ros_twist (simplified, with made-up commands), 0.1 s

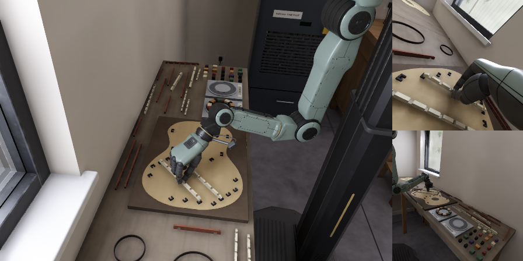R 513 260 48, 13 10 -99, 69 70 16, 0, tips 20 47 149, 22 67 151, 8 54 76, -14 52 68. Base. Camera 374 1018 865, 10 -78 -61, -98 -17 5

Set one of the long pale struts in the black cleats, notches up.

twist: {linear: {x: 0.002, y: 0.005, z: -0.016}, angular: {x: 0.00, y: 0.00, z: 0.00}}
gripper: {position: 0.000}
thumb: {thumb_x: 0.000, thumb_y: 0.000, thumb_z: 0.000}
index: {index_x: 0.000, index_y: 0.000, index_z: 0.000}
middle: {middle_x: 0.000, middle_y: 0.000, middle_z: 0.000}
ring: {ring_x: 0.000, ring_y: 0.000, ring_z: 0.000}
cmd_vel: {linear: {x: 0.000, y: 0.000}, angular: {z: 0.00}}
